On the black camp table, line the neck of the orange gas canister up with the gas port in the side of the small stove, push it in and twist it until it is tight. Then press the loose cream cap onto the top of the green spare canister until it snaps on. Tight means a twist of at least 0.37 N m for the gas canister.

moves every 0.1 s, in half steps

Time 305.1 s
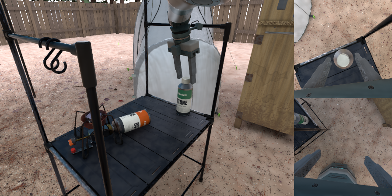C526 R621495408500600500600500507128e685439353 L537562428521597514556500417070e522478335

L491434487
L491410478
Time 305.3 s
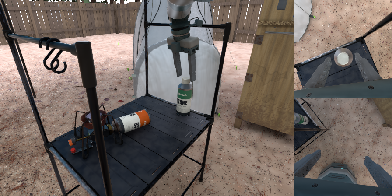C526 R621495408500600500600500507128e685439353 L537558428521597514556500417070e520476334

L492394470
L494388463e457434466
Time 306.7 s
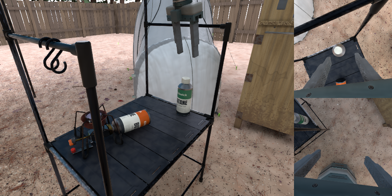C526 R621495408500600500600500507128e685439353 L534532420521597514556500417070e508460325

hold
hold
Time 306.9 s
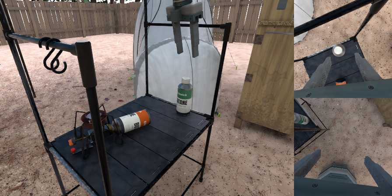C526 R621495408500600500600500507128e685439353 L534532420521597514556500417070e508460325

hold
hold
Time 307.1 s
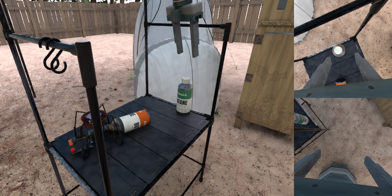C526 R621495408500600500600500507128e685439353 L534532420521597514556500417070e508460325

hold
hold
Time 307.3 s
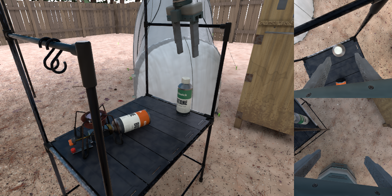C526 R621495408500600500600500507128e685439353 L534532420521597514556500417070e508460325

hold
hold
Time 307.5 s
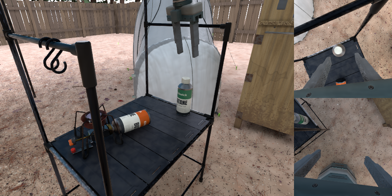C526 R621495408500600500600500507128e685439353 L534532420521597514556500417070e508460325

done
